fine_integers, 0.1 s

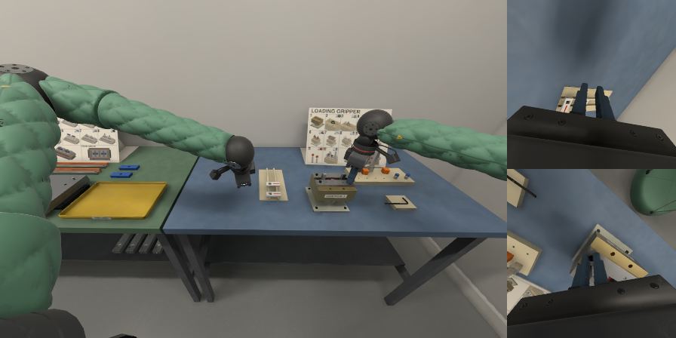R 702 -220 128, 0 0 -100, -87 49 0, 9. L 627 173 114, 49 11 -87, 79 38 49, 15. Base. Camera 148 19 524, 79 19 -58, 23 -97 0
70155,-21978,12843,15857,-27083,28,864,62749,17325,11414,14876,22888,5271,1548,0,0,0

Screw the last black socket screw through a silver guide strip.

70134,-21962,12815,9355,-29945,5,0,62730,17335,11424,14870,22882,5272,1548,-3,-5,-5
